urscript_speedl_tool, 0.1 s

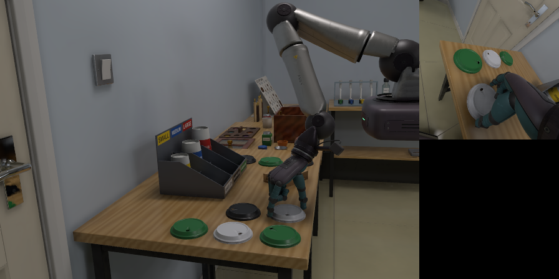R 182 409 926, 0 100 0, -93 0 -38, 60, tips 15 -5 124, 15 98 125, 6 43 74, -10 41 66, -21 39 59. Base. Camera 427, -1 22 97, 100 5 0

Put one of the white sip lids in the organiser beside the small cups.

speedl(in_tool([0.000, 0.000, 0.000, 0.00, 0.00, 0.00]), a=5)
rq_move(129)
set_thumb([0.000, 0.020, 0.005])
set_index([0.000, -0.020, 0.005])
set_middle([0.000, 0.000, 0.000])
set_ring([0.000, 0.000, 0.000])
set_little([0.000, 0.000, 0.000])
set_base([0.000, 0.000, 0.00])
